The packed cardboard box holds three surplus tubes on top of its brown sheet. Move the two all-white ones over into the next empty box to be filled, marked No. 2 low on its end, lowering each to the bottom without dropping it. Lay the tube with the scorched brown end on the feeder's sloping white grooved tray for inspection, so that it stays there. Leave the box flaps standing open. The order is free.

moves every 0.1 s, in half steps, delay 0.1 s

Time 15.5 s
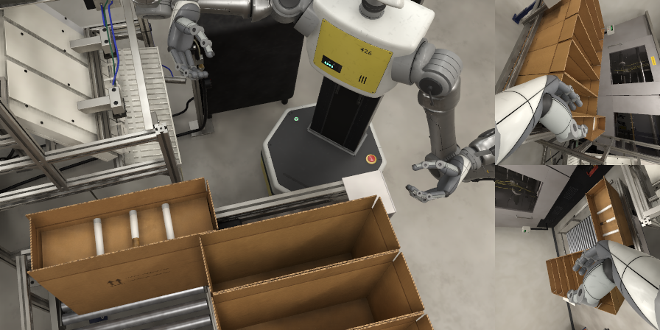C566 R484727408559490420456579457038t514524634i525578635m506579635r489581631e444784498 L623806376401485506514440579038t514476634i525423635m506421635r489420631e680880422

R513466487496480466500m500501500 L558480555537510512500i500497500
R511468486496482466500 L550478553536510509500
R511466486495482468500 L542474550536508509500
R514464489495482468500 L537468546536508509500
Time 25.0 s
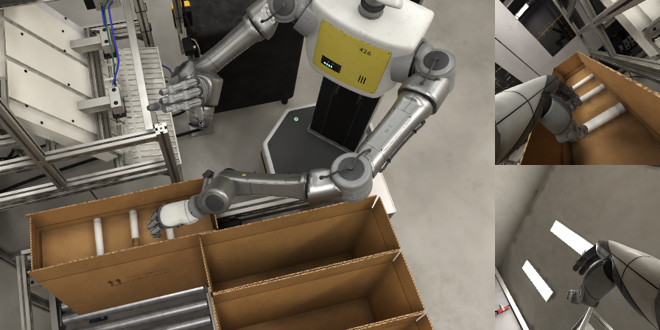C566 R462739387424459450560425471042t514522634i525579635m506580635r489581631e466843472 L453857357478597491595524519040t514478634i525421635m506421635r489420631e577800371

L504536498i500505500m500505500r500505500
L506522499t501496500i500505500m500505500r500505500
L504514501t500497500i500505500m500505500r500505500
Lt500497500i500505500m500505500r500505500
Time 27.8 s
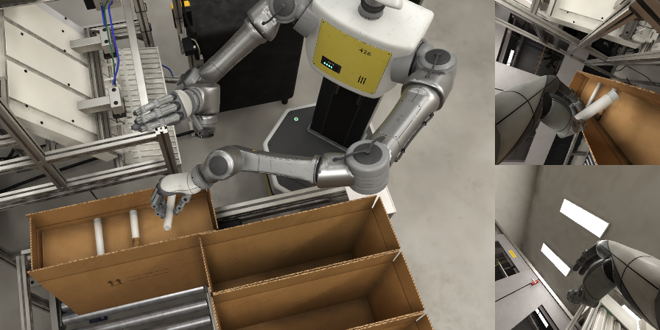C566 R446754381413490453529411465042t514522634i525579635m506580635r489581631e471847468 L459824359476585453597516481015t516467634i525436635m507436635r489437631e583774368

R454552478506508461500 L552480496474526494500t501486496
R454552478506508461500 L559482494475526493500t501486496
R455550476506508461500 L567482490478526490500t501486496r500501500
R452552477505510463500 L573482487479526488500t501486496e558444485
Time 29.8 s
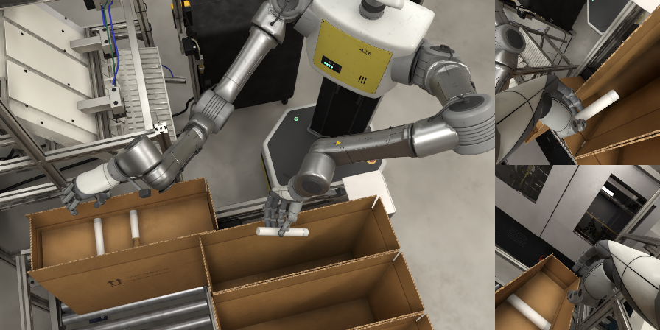C566 R403821357468593483411465471042t514522634i525579635m506580635r489581631e485826436 L533822344479571433529439427015t516467634i525436635m507436635r489437631e624729371

R485548490500510472500 L530510486516504467500t500486496
R488542493499508476500 L520508488517502470500t500486496r500501500e464534484
R491532495500508482500 L514504489516500474500t500486496e459528490
R494524498500506484500 L510502490513500477500t500486496
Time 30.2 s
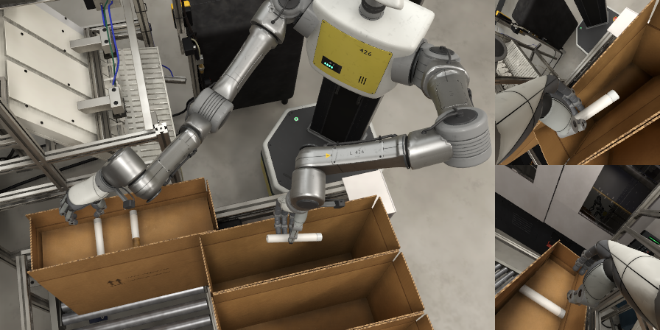C566 R400831355485598485404482477042t514522634i525579635m506580635r489581631e485817432 L538824341494581441514443419015t516467634i525436635m507436635r489437631e619734368

R499514502500504490500 L509502492512500482500t500486496r500502499
R503504503 L508502493510500485500t500486496
L505500497t500486496
L503500500503500497500t500486496r500501500
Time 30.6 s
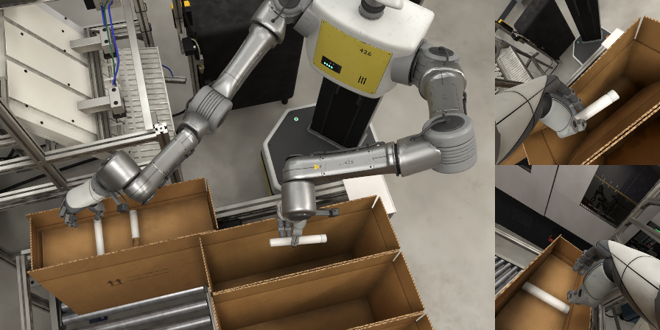C566 R400833355489598486403486479042t514522634i525579635m506580635r489581631e484815432 L539825339502585447508447416015t516467634i525436635m507436635r489438631e615738366

Lt500486496
Lt500486496
Lt500486496r500502499
Lt500486496
Lt500486496
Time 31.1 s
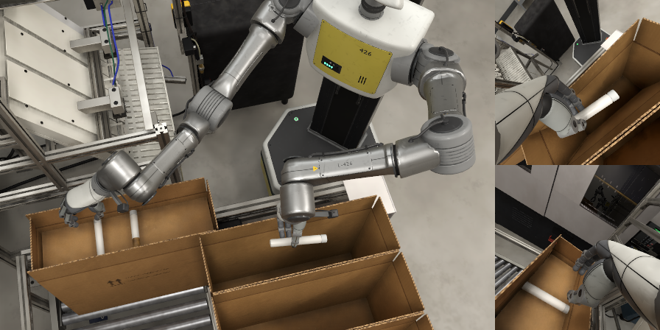C566 R400833355489598486403486479042t514522634i525579635m506580635r489581631e484815432 L539825339502585448508448415015t516467634i525436635m507436635r489438631e615738366

L502498501t500486496r500501500
Lt500486496
L502498501t500486496
Lt500486496r500502499
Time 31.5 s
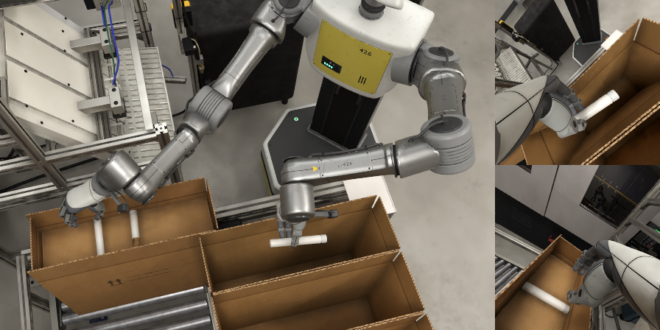C566 R400833355489598486403486479042t514522634i525579635m506580635r489581631e484815432 L539825339502585448508448415015t516467634i525436635m507436635r489437632e615738366

Lt500486496
Lt500486496
Lt500486496r500501500e484494510
Lt500486496
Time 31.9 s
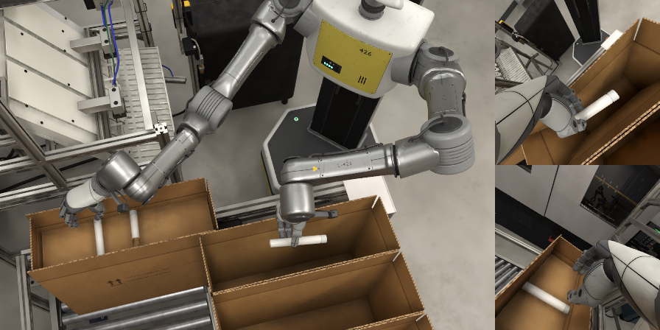C566 R400833355489598486403486479042t514522634i525579635m506580635r489581631e484815432 L539825339502585448508448415015t516467634i525436635m507436635r489438631e614737367

R502498504 Lt500486496
Lt500486496r500502499
Lt500486496
Lt500486496
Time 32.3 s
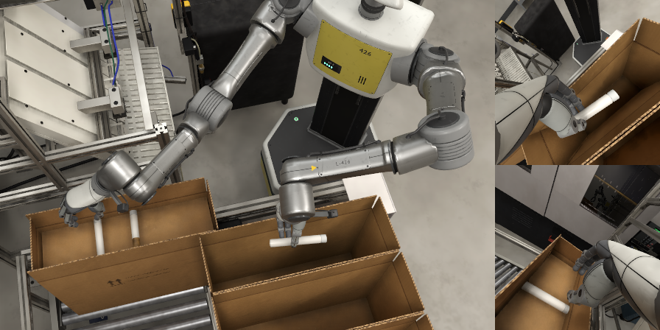C566 R400833355489598486403486479042t514522634i525579635m506580635r489581631e484815432 L539825339502585448508448415015t516467634i525436635m507436635r489438631e614737368

Lt500486495r500501500
Lt500486495
R503516500 L507512498500498500500t500486496e490508497
R504542498 L512534492t500486496r500502499e489518491
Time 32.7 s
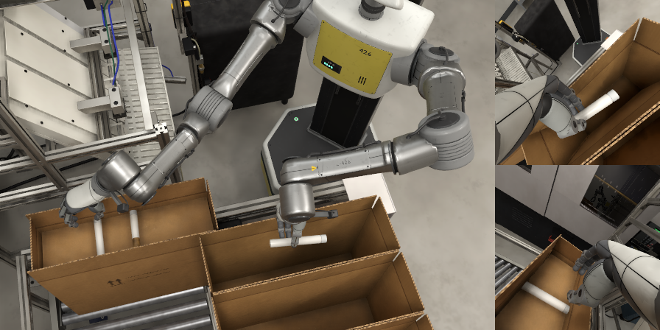C566 R400833355489598486403486479042t514522634i525579635m506580635r489581631e484815432 L539825339502585448508448415015t516467634i525436635m507436635r489437632e613737368

R504570495500502500500 L517560485500496500500t500486496e491532482
R505590494 L521578484500494500500t500486496e493544477
R506590492 L525590485503494500500t500486496r500501500e492548475
R507584495m500499500r500499500 L527596486502494501500t500486496e490552474
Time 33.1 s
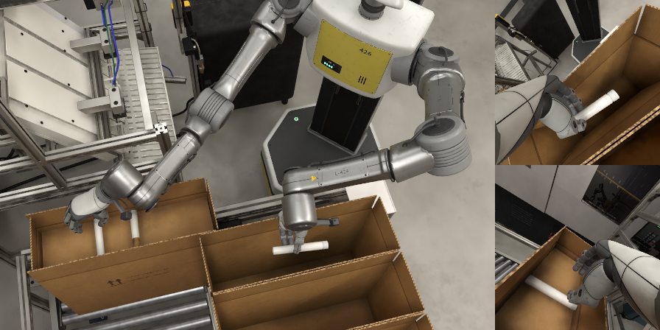C566 R400849353489598486403486479042t514522634i525579635m506580635r489581631e486821433 L543839336505585448511448415015t516467634i525436635m507436635r489438631e613743364

R505562497t501504500i500496500m500496500r500496500 L527598489500494500500t500486496e489554476
R506548499t501505500i500495500m500495500r500495500 L526598493500494500500t500486496r500502499e488558477
R504530501i500495500m500495500r500495500 L524598496500494500500t500486496e485562477
R503520503t501504500i500495500m500495500r500495500 L522600495502494501500t500486496e484566479
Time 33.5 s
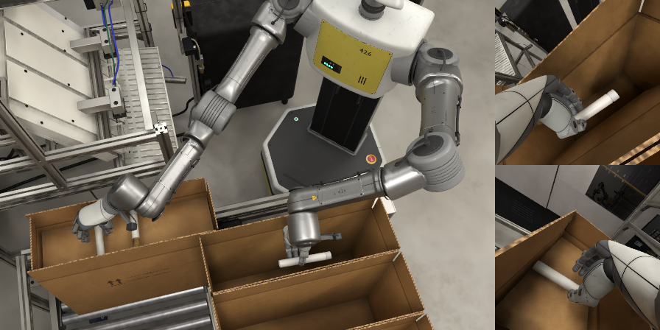C566 R401862351489598486403486479033t514525634i525575635m506576635r489576631e487823433 L548860333507586449514449415015t516467634i525436635m507436635r489438631e611754360

R505508504i500495500m500495500r500495500 L521600496503496500500t499486496r500501500e481570482
R505502504t501503500i500495500m500495500r500495500 L518600500503496500500t499486496e480574484
Rt501503500i500495500m500495500r500495500 L517598501503494500500t499486496e481576485
Rt501503500i500495500m500495500r500495500 L517600501503494500500t499486496r500502499e484580487
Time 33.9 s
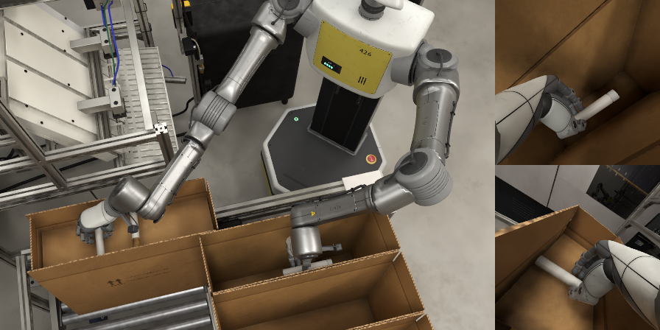C566 R401865351489598486403486480024t515529634i525569635m506569635r489570631e487822432 L552882332510587452517451415015t516467634i525436635m507436635r489437632e607767356

Rt501504500i500495500m500495500r500495500 L519600502503494500500t499486496e483586489
Rt500501500i500495500m500495500r500495500 L517600504503496500500t499486496e488586493
Rt500503499i500498499m500499499r500495500 L517600504502494501500t499486496e487590494
Rt501509498i499497499m500499499 L519600505502494501500t499486496r500501500e490590497
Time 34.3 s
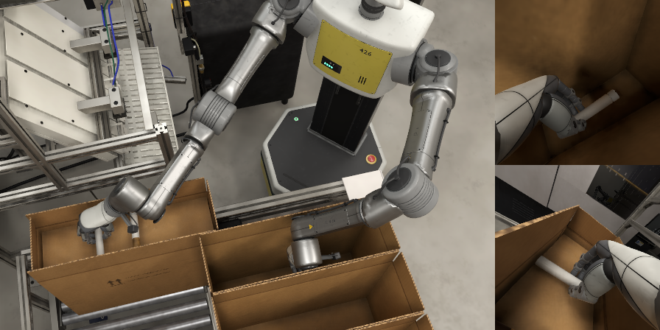C566 R400864351489598486403486480018t515530634i525564636m506564636r489564632e487822433 L555904332513588454521453414015t516467634i525436635m507436635r489438631e604784355

Rt501515496i499495498m500498498r500498499 L522600505502494501500t499486496m499505498e490592502
Rt501515496i499494498r500497499 L523598503503494500500t499486496
Rt501515496i499492497m500496498 L526594503500492500500t499486496i499507498r500502499
Rt501514496r500497499 L530590504500492500500t499486496m500505498
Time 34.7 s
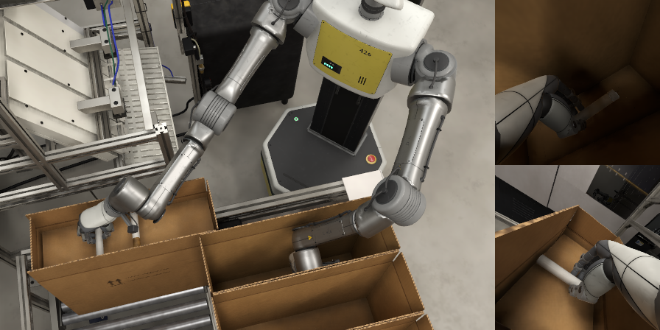C566 R401865351489598486403486480016t516532634i525565635m506565635r489563632e487823433 L560925333516589457525454415015t516467634i525436635m506436635r489437631e604802355

Rt501514496m500496499 L530578504500492500500t499486496e504574514
Rt501514496 L531566507500492500500t499486496r500501500e504562514
Rt501514496 L531552507499492502500t499486496e505550509
Rt501514496 L531542507500492500500t499487496i499506498
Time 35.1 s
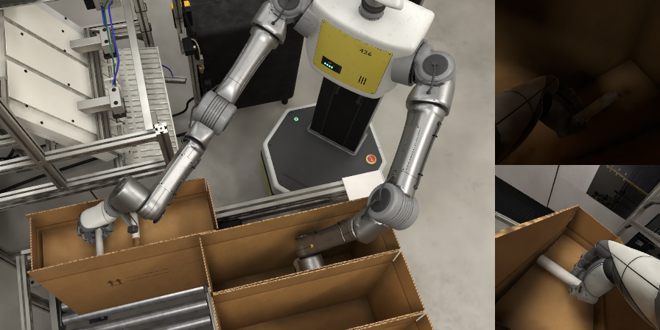C566 R401865351489598486403486480016t516532634i525564635m507564635r489563632e487822432 L566942333519589459530454416015t516467634i525436635m506436635r489438631e605815357

Rt501514496 L526530506500492500500t499494499i500503499m500502499r500501500
Rt501514496 L522522508500494500500t500501500i500499500m500499500r500500499
Rt501514496 L513510506r500499500
Rt501514496 Li500499500m500499500
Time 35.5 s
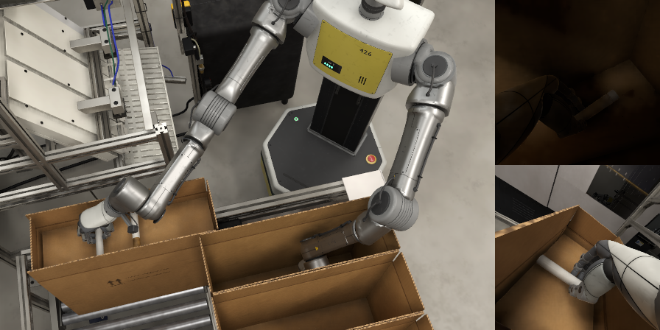C566 R401865351489598486403486480016t516532634i525564635m507564635r489563632e487822432 L571948334521589460534455418018t515469634i525435636m506435635r489437631e607819358

Rt501514496 L502496501500500500500t500500499i500499500m500499500r500498500
Rt501514496 Lt500501500i500498500m500498500r500498500
Rt501514496 Lt499506500i500494500m500494500r500494500
Rt501514496 L500498503i500493500m500493500r500490500
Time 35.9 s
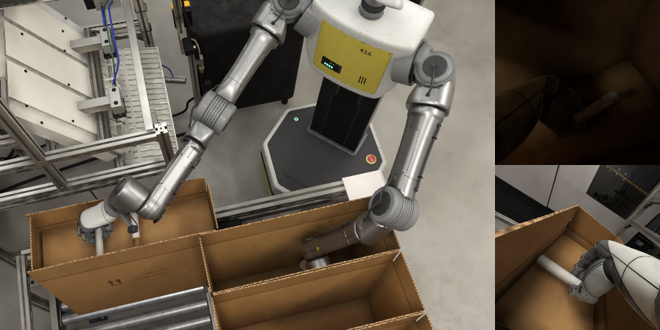C566 R401865351489598486403486480016t516532634i525564635m507564635r489563632e487822432 L572948334521589460534455418021t515470634i525433636m506433635r489435631e607819358

Rt501514496 Lt500503500m500494500
Rt501514496 Lt500499500i500496500
R505498507t501514496
Rt500514496 Li500497500
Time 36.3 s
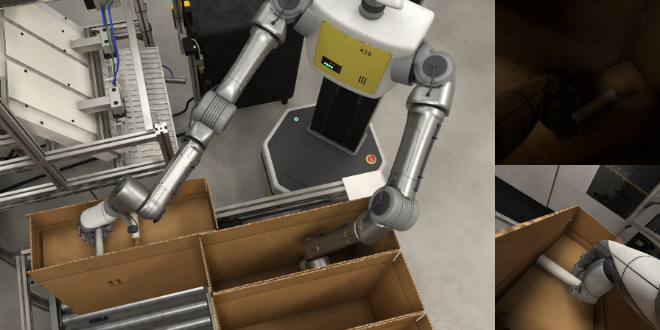C566 R401865351489598486403486480016t516532634i525564635m507564635r489563632e487823433 L571948334521589460534455418031t515474634i525427635m506427635r488425631e607819358

R505498507t500514496
Rt500514496 Li500497501m501498501
Rt500514496
Rt500514496
